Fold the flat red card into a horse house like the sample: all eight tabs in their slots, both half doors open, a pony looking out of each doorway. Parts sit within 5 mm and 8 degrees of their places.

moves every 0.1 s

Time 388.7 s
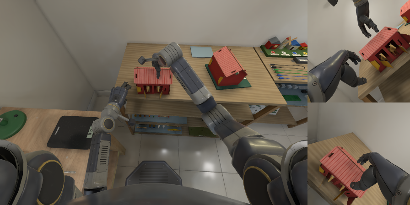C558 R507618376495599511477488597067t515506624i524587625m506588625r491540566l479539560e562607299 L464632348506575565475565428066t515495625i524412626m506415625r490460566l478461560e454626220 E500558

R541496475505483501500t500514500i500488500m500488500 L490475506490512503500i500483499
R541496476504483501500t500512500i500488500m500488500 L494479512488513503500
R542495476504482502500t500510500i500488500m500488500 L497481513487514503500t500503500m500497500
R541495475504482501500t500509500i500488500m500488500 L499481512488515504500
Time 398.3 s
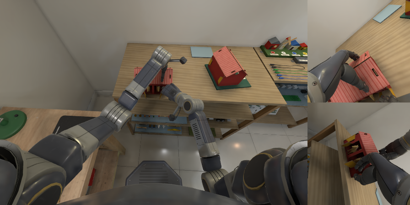C558 R521649358502585553423467555013t515533624i524561625m506561626r490540566l478540559e559630246 L514632387501600503496503400096t514512623i523400626m506400625r490459562l478461557e465604300 E500558

R500500494500484490500l501499501
R500499494500484490500
R501500492499484490500e514498512
R502500493499486491500 Le495504498
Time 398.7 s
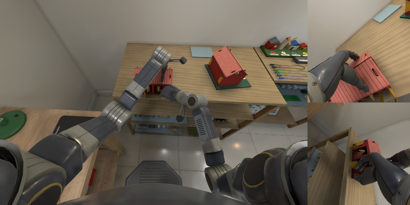C558 R521649355502584554408481533013t515533624i524561625m506561626r490540566l479539560e563630250 L514632387501600503496504400096t514512623i523400626m506400625r490459562l478461557e465604300 E500558

hold
R499500499500498499500
hold
hold
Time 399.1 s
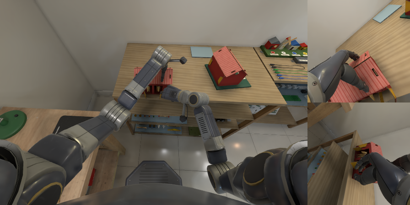C558 R521649354502584554405485527013t515533624i524561625m506561626r490540566l479539560e565630252 L514632387501600503496504400096t514512623i523400626m506400626r490459562l478461557e464604301 E500558

Rt501511499i497489498m499488495
Rm499484491
Rm500484491
Ri499497499m500486489
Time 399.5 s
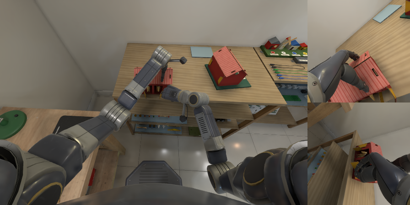C558 R521649354502584554405485527000t516540624i521552624m506547618r490540566l479539560e564630252 L514632387501600503496504400096t514512623i523400626m506400626r490459562l478461557e464604301 E500558

Rm500486488
Rm499487488
Rm501490489
Rm500493490
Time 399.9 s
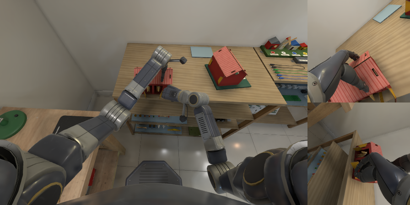C558 R521649354502584554405485527000t517540624i521552624m505534608r490540566l479539560e564630252 L514632387501600503496504400096t514512623i523400626m506400626r490459562l478461557e464604301 E500558

Rm500494491
Rm500495491
Rm500495491
Rt499503499m500495491
R500500500500501501500m500496491
R502501500502506504500
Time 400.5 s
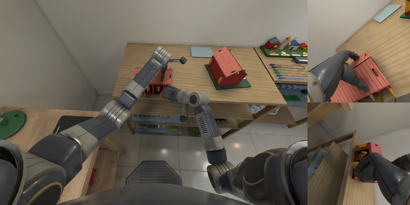C558 R521649354502584554405484528000t517540624i521552624m505531600r490540566l479539560e564630251 L514632387501600503496503400096t514512623i523400626m506400626r490459562l478461557e464604301 E500558

R503501500504511508500m501497492
R503500500504513510500m501497492
R503500501505513510500m501497492
R503501501505513510500m500498492
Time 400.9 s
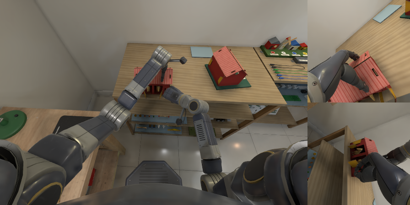C558 R523649355500581559415469543000t517541624i521552624m505531597r490540566l479539560e555631242 L514632387501600504496504400096t514512623i523400626m506400625r490459562l478461557e464604301 E500558

R504501500505513510500m500498492
R504500500505513510500m500498492
R503500501505514510500m500498492
R503501501505514511500m500499492
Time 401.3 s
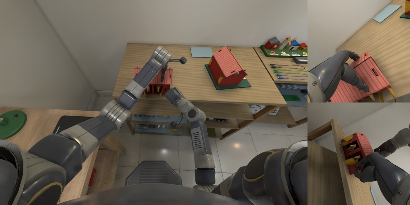C558 R525649355501576564431453556000t517541624i521552624m505531591r490540566l479539560e546629233 L514632387501600503496504400096t514512623i523400626m506400625r490459562l478461557e464604301 E500558

R503501501505513510500m501499493
R504500501505513510500m501500493
R505501502504512510500m501500493
R507501505502509508500m500500493
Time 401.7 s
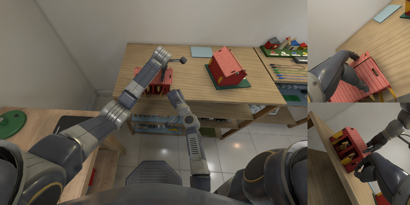C558 R527649356502572569452440564000t517541624i521552624m505532585r490540566l479539560e541628228 L514632387501600503496503400096t514512623i523400626m506400625r490459562l478461557e465604301 E500558

R507500507501506505500m500500493
R502500506m500501493
R496500505500499499500m500501494
R494500504500498498500m500502495
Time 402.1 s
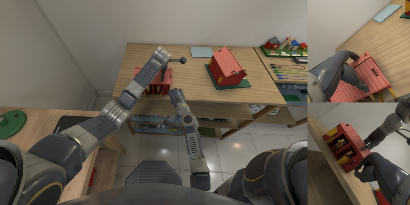C558 R528649359502572570457437565000t516541624i521552624m505533577r490540566l479539560e542628230 L514632387501600503496503400096t514512623i523400626m506400625r490459562l478461557e464604301 E500558

R493500503500498497500m500502495
R493500504500498497500i500497498
R493501504499497498500i500496498
R492501504499496497500
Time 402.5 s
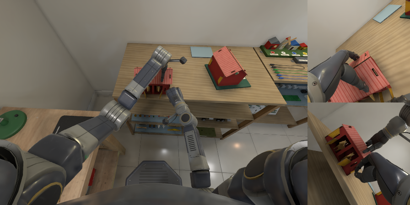C558 R525649360502572570453439564000t515539624i521549622m505535572r490540566l479539560e544629232 L514632388501600504496504400096t514512623i523400626m506400626r490459562l478461557e464604301 E500558

R491501503500496496500
R491501503500496496500
R491501502499496497500i500499500
R491500502500496496500i500501501
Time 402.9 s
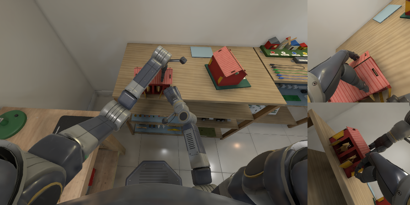C558 R522649361502572570446442561000t515539624i521549622m505535572r490540566l479539560e546629235 L514632388501600503496504400096t514512623i523400626m506400626r490459562l478461557e464604301 E500558

R491500502500496496500
R491500503500494495500i500501500
R492500504500494494500
R494500502500499499500
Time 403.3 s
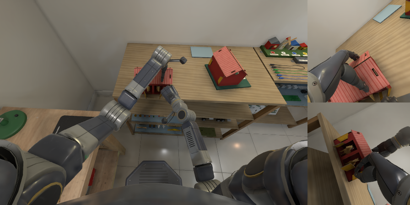C558 R518649362503571570437447557000t515539624i521550623m505535572r490540566l479539560e551630238 L514632388501600504496504400096t514512623i523400626m506400626r490459562l478461557e464604301 E500558

R498501501500506506500
R499501500500509510500t501507498e484498493
R500501500500510510500t502510497
R500500501500510510500t503513496
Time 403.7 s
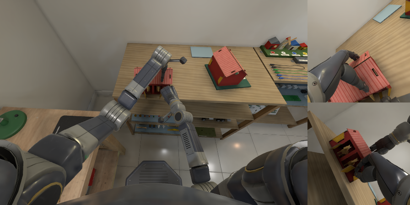C558 R518649362502572569451440564000t515541624i521552623m505535572r490540566l479539560e545629235 L514632388501600504496504400096t514512623i523400626m506400626r490459562l478461557e464604301 E500558

R500500501501510509500t503510496
R500500500501506505500t501504499
R500500500500503502500t500501499
R503500500500505505500
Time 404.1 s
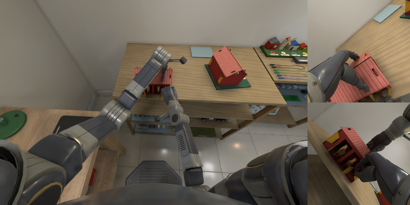C558 R518649362503572570463436567000t515542624i521552624m505535572r490540566l479539560e538628234 L514632388501600503496504400096t514512623i523400626m506400626r490459562l478461557e465604301 E500558

R505500501500507508500t501502499
R507501501500506506500t501504499
R508501501500505504500t502507499i499496499
R510501501501504503500t501509498i499494498
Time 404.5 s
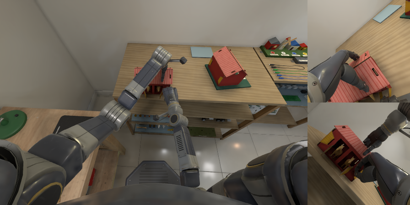C558 R520649362502572569475433570000t516541624i521552624m505535572r490540566l479539560e534627232 L514632388501600504495504400096t514511623i524400626m506400626r490459562l478461557e465604301 E500558

R511501502501504502500t502510497i499491497
R512501503500504502500t502511496i499489495
R512501503500504503500t502512495i499488494
R511501503500504503500t502512494
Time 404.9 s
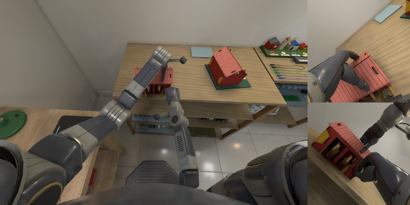C558 R523649362502572569482432571000t515541624i521550623m505535572r490540566l479539560e533626232 L514632388501600504496504400096t516510624i523398625m506399625r490459562l478461557e465603301 E500558

R511501503501504502500t502507497i499493496
R511501506501504503500t501504499i500497499
R509501508500504504500t502506499i500499500
R503502509t504510498i501500500
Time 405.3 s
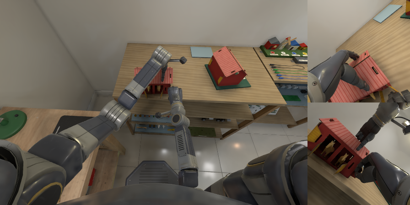C558 R526649364502572570490431572000t514539624i521550623m505535572r490540566l479539560e531626233 L514632388501600504496504400096t516510624i523398625m506398625r490459562l478461557e465603301 E500558

R497503508t506514496
R495502504500498498500t507517494
R497500499500496496500t503512495i499497499
R498499495501495496500t500503499
